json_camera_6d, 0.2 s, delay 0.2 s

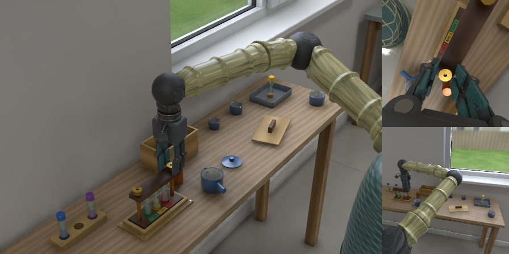R -55 101 1485, 1 85 52, -87 -25 42, 35. Camera 1001, -1 -85 -52
{"arm": {"position": [-0.055, 0.101, 1.485], "rotation": [-0.486, 0.459, -0.744, -0.874, -0.248, 0.418], "gripper": 0.035}}

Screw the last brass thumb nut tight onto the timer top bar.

{"arm": {"position": [-0.055, 0.101, 1.485], "rotation": [0.322, 0.495, -0.807, -0.947, 0.180, -0.268], "gripper": 0.035}}
